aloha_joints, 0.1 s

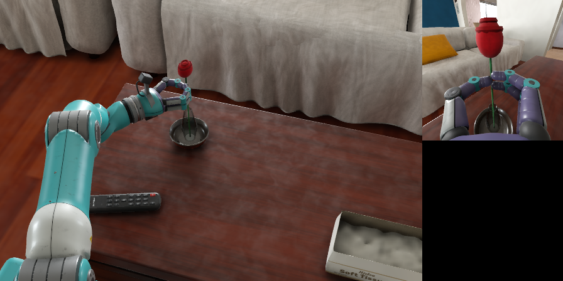R joints -21 81 58 -136 87 -154, 690 25 180, 74 -67 0, -67 -74 1, 0, tips 0 -8 108, 10 5 108, -10 4 109. Torso joints 306. Camera -274 -364 1124, 64 22 -74, 30 -95 -2
[-0.367, 1.408, 1.010, -2.374, 1.513, -2.689, 0.00, 0.000, -0.008, 0.108, 0.010, 0.005, 0.108, -0.010, 0.004, 0.109, 0.306]

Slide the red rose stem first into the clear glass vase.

[-0.367, 1.408, 1.011, -2.374, 1.512, -2.689, 0.00, 0.000, -0.010, 0.108, 0.010, 0.007, 0.108, -0.010, 0.006, 0.109, 0.306]
